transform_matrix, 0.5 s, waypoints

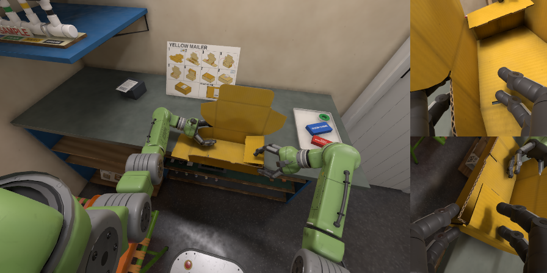R 507 -111 883, 22 68 -70, 71 38 59, 48, tips 18 -33 147, 18 32 147, -18 35 147, -18 -35 147. L 629 103 840, 9 -94 -34, -93 4 -35, 50, tips 18 33 147, 18 -33 147, -18 -33 147, -18 33 147. Base. Head 14 50. Camera 105 18 1462, 62 16 -77, 24 -97 0
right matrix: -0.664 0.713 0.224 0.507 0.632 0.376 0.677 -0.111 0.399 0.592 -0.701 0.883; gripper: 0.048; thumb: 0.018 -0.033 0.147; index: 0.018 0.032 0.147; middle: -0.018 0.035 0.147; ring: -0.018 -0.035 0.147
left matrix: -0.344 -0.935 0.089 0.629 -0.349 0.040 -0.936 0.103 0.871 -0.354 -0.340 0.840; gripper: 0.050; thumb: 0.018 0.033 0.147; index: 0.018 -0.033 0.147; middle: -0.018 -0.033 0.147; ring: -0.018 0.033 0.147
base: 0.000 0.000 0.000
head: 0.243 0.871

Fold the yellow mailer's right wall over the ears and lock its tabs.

right matrix: -0.657 0.720 0.225 0.516 0.636 0.368 0.678 -0.110 0.405 0.588 -0.700 0.880; gripper: 0.046; thumb: 0.018 -0.032 0.147; index: 0.018 0.031 0.146; middle: -0.018 0.028 0.146; ring: -0.018 -0.029 0.146
left matrix: -0.345 -0.935 0.086 0.626 -0.348 0.043 -0.936 0.102 0.871 -0.353 -0.340 0.832; gripper: 0.035; index: 0.018 -0.028 0.146; middle: -0.018 -0.032 0.147; ring: -0.018 0.043 0.148
head: 0.241 0.870
